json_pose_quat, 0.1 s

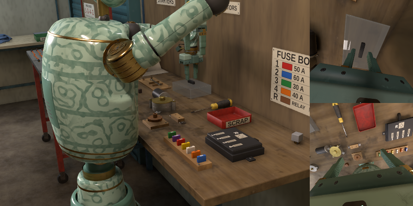R 411 -21 1153, 0 0 -100, 0 -100 0, 110. L 589 356 932, -1 0 -100, 100 10 -1, 36. Base. Camera -285 -1334 1444, 35 88 -32, 92 -39 -5
{"right": {"position": [0.411, -0.021, 1.153], "rotation": [0.000, -1.000, 0.000, 0.001], "gripper": 0.110}, "left": {"position": [0.589, 0.356, 0.932], "rotation": [0.004, -0.672, -0.741, 0.003], "gripper": 0.036}, "base": [0.000, 0.000, 0.000]}

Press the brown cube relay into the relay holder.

{"right": {"position": [0.411, -0.021, 1.152]}, "left": {"position": [0.589, 0.357, 0.916], "rotation": [0.004, -0.671, -0.741, 0.002]}}
